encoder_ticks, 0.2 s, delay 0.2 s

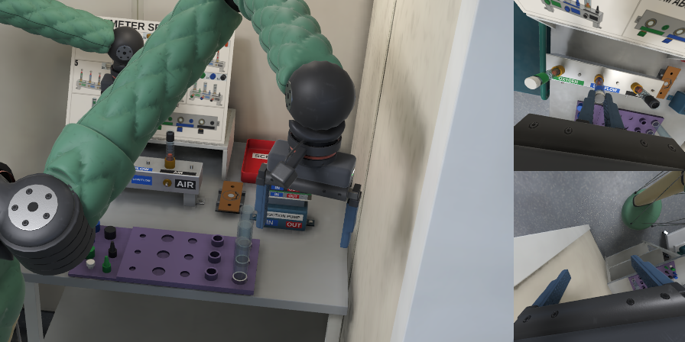R joints 121 14 52 129 49 91 26, 79 -649 565, 0 0 -100, 0 100 0, 110. L joints 106 17 -115 91 105 -70 79, 807 -58 214, 0 0 -100, 21 -98 0, 17. Torso joints 760. Base. Camera -871 -811 1272, 82 20 -54, 28 -96 7
3425,2206,2644,3521,2607,3083,2345,110,3254,2240,737,3079,3248,1255,2952,17,760,0,0,2048

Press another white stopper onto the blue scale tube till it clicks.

3422,2204,2645,3520,2607,3085,2349,110,3245,2238,733,3073,3244,1258,2949,0,759,0,0,2048
